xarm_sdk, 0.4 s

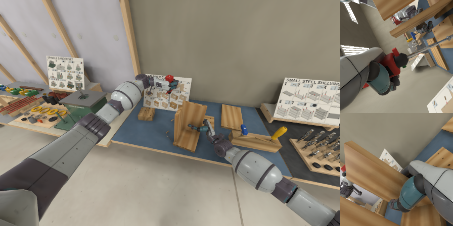R 784 -10 869, 17 99 -1, 99 -17 2, 46, tips 22 25 153, 30 91 155, 6 91 155. L 953 129 1074, 70 -71 -3, 70 70 -11, 0, tips 13 -55 141, 27 -38 131, 8 -43 97. Base. Head 13 41. Camera 202 18 1442, 74 17 -66, 22 -98 0
right.set_servo_cartesian([783.8, -9.9, 869.3, 115.5, -88.9, 144.7])
right.set_gripper_position(330)
right.move_thumb(21.6, 24.5, 153.1)
right.move_index(30.1, 90.9, 154.8)
right.move_middle(5.8, 91.4, 154.7)
left.set_servo_cartesian([953.2, 128.8, 1074.4, -107.5, 83.5, -152.6])
left.set_gripper_position(0)
left.move_thumb(13.4, -55.5, 141.0)
left.move_index(27.4, -38.3, 131.1)
left.move_middle(7.7, -43.0, 96.8)
base.move(0.0, 0.0, 0.0)
head.move(12.7, 40.9)

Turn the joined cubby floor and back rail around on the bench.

right.set_servo_cartesian([783.2, -9.3, 869.2, 116.1, -88.9, 144.1])
right.set_gripper_position(238)
right.move_thumb(21.6, 30.5, 153.1)
right.move_index(30.0, 83.0, 154.8)
right.move_middle(5.8, 84.5, 154.7)
left.set_servo_cartesian([953.1, 129.1, 1074.8, -110.9, 83.4, -156.0])
left.move_thumb(17.9, -76.1, 132.1)
left.move_index(26.8, -34.6, 127.8)
left.move_middle(8.5, -38.5, 92.6)
base.move(0.0, -0.1, 0.0)
